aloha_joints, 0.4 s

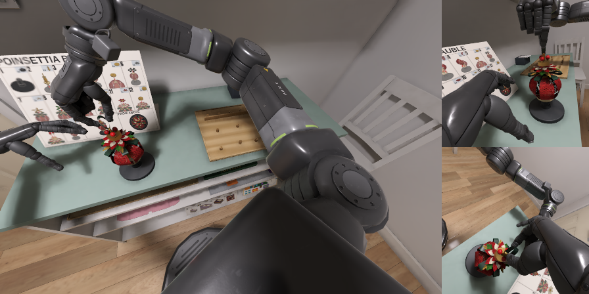R joints 101 29 -73 89 107 -78 -24, 485 -30 1033, 1 -5 -100, 8 100 -5, 5, tips 16 32 123, 16 59 124, 7 45 64, -10 43 57, -22 41 52. L joints 68 22 -37 53 114 -88 -45, 561 83 930, -39 -54 -74, -32 84 -44, 96, tips 15 12 123, 21 -106 124, 4 -106 125, -13 -107 122, -28 -104 102. Torso joints 227. Base. Head -43 49. Camera 101 -52 1305, 40 -44 -80, -67 -74 7
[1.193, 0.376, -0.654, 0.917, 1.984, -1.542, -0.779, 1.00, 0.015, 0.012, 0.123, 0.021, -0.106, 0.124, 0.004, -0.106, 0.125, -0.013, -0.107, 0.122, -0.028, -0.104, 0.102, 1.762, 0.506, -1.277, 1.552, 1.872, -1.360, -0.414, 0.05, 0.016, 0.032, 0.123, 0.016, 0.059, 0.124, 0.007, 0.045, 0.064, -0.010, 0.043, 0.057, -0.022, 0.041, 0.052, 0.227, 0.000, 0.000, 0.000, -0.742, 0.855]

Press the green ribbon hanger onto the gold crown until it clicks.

[1.197, 0.373, -0.655, 0.908, 1.984, -1.544, -0.782, 1.00, 0.015, 0.012, 0.123, 0.021, -0.106, 0.124, 0.004, -0.106, 0.125, -0.013, -0.107, 0.122, -0.028, -0.104, 0.102, 1.740, 0.510, -1.285, 1.559, 1.858, -1.348, -0.420, 0.00, 0.019, 0.057, 0.114, 0.020, 0.035, 0.114, 0.007, 0.045, 0.063, -0.010, 0.043, 0.056, -0.022, 0.041, 0.051, 0.226, 0.000, 0.000, 0.000, -0.742, 0.855]
